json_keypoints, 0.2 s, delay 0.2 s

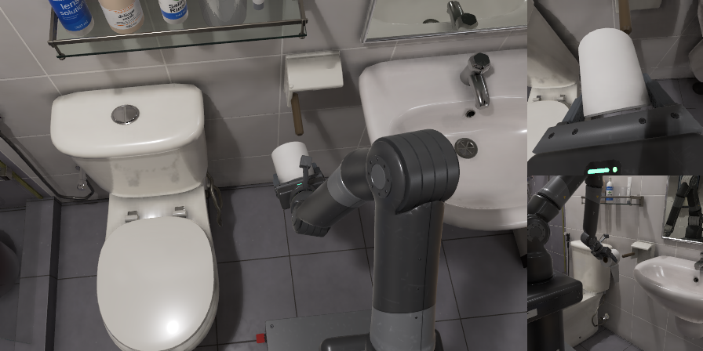R 140 -520 330, 3 -75 -66, -98 -15 12, 89. Camera 261 -33 1511, -3 -38 -92, -99 10 -1
{"arm": {"points": [136.9, -430.5, 410.0, 193.8, -512.2, 323.6, 86.7, -528.2, 337.0]}}

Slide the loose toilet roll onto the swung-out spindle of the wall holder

{"arm": {"points": [122.5, -437.3, 410.1, 175.9, -527.0, 330.8, 70.3, -528.5, 331.6]}}
